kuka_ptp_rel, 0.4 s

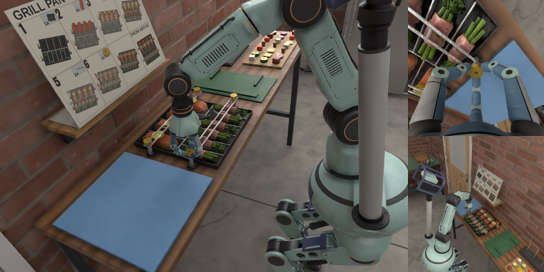R joints -24 11 102 -5 57 -69, 408 180 68, 0 0 -100, -10 100 0, 21, tips 0 -18 146, 17 9 147, -15 10 146. Torso joints 147. Base. Camera 47 810 692, 34 -71 -62, -93 -36 -10

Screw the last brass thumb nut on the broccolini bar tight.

PTP_REL {A1 -0.06, A2 -0.02, A3 0.04, A4 -0.18, A5 -0.05, A6 50.82}
GRIP(6.4)
SET_middle({middle_x -0.6, middle_y -1.2, middle_z -0.7})
